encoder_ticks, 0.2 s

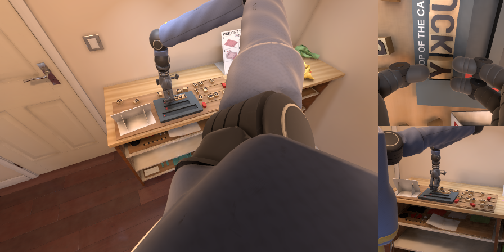R joints -50 107 27 106 -64 3 -25, 604 -647 50, 1 -1 -100, -79 61 -1, 28, tips 0 -27 159, 15 24 160, -15 24 160. Torso joints 738. Base. Head -59 51. Camera 94 -75 708, 32 -53 -78, -86 -52 0
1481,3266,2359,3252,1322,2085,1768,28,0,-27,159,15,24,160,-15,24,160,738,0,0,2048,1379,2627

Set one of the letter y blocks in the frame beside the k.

1482,3263,2356,3251,1322,2083,1763,13,0,-24,157,15,22,159,-15,21,159,738,0,0,2048,1380,2627
